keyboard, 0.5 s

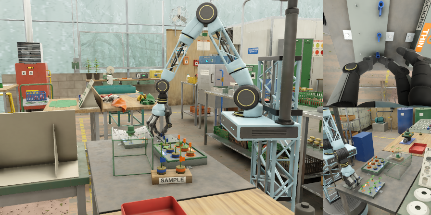R -5 418 1613, -4 100 -2, -95 -4 -30, 0, tips 0 -11 176, 30 61 178, 0 11 177, -30 61 178. Base. Camera 451, 0 16 99, 100 1 0

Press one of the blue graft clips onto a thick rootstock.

> d1 r27 s10 middle 0 -1 -1
